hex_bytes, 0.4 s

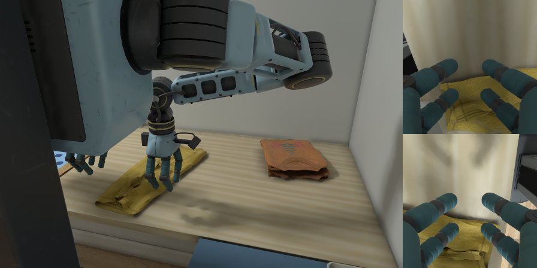R -94 379 626, 0 100 0, -30 0 -95, 24, tips 18 -20 131, 19 20 131, -19 20 131, -19 -20 131. L -315 381 716, 0 100 0, 43 0 90, 24, tips 18 20 131, 19 -20 131, -19 -20 131, -19 20 131. Base. Camera 465, -1 38 93, 100 2 0

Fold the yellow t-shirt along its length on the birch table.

6698BB8598038098D5C9680080080080080080080080080080080080067D74085A7FB81478EC92800800800800800800800800800800800800800800800
